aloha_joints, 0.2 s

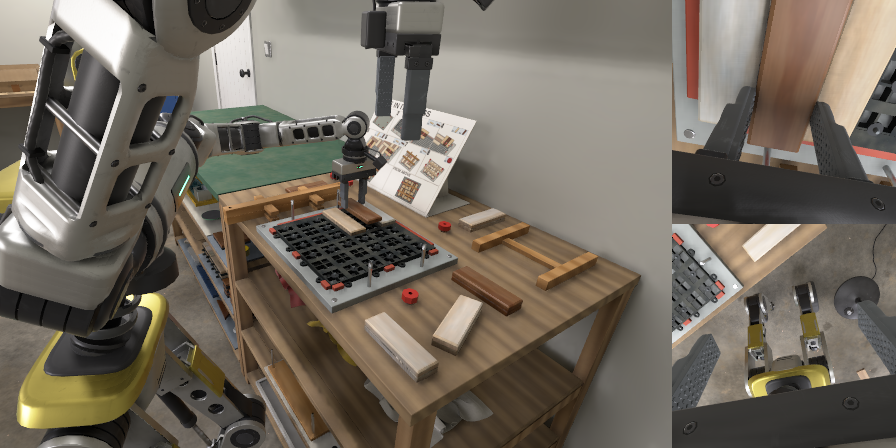R joints 152 15 -121 75 -32 100 -133, 395 -86 1258, 0 0 -100, 0 -100 0, 110. L joints 57 65 -49 91 77 -100 -46, 447 407 920, 0 0 -100, -92 -40 0, 45. Torso joints 393. Base. Camera 249 -558 1364, 14 88 -46, 99 -15 2
[0.993, 1.136, -0.856, 1.591, 1.338, -1.750, -0.811, 0.41, 2.650, 0.270, -2.117, 1.305, -0.565, 1.752, -2.313, 1.00, 0.393, 0.000, 0.000, 0.000]

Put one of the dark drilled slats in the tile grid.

[0.986, 1.136, -0.857, 1.590, 1.336, -1.743, -0.809, 0.33, 2.649, 0.270, -2.117, 1.304, -0.565, 1.752, -2.313, 1.00, 0.393, 0.000, 0.000, 0.000]
